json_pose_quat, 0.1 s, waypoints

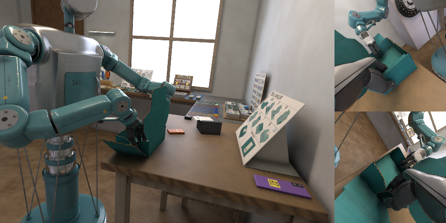R 471 -93 834, 26 0 -97, -1 100 -1, 20, tips 16 29 124, 20 65 125, 4 63 125. L 464 116 836, 0 0 -100, -1 100 0, 4, tips 15 -46 122, 22 -64 124, 4 -65 123. Base. Camera 743 -734 1152, -25 94 -23, 96 28 8
{"right": {"position": [0.471, -0.093, 0.834], "rotation": [0.131, -0.005, 0.991, -0.002], "gripper": 0.020, "thumb": [0.016, 0.029, 0.124], "index": [0.020, 0.065, 0.125], "middle": [0.004, 0.063, 0.125]}, "left": {"position": [0.464, 0.116, 0.836], "rotation": [0.001, -0.004, 1.000, -0.001], "gripper": 0.004, "thumb": [0.015, -0.046, 0.122], "index": [0.022, -0.064, 0.124], "middle": [0.004, -0.065, 0.123]}, "base": [0.000, 0.000, 0.000]}

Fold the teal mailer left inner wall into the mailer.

{"right": {"position": [0.471, -0.093, 0.852], "gripper": 0.022, "thumb": [0.016, 0.028, 0.124], "index": [0.020, 0.066, 0.125], "middle": [0.004, 0.064, 0.125]}, "left": {"position": [0.464, 0.116, 0.835], "gripper": 0.000, "thumb": [0.016, -0.064, 0.114], "index": [0.021, -0.051, 0.120], "middle": [0.004, -0.057, 0.120]}, "base": [0.000, 0.000, 0.001]}
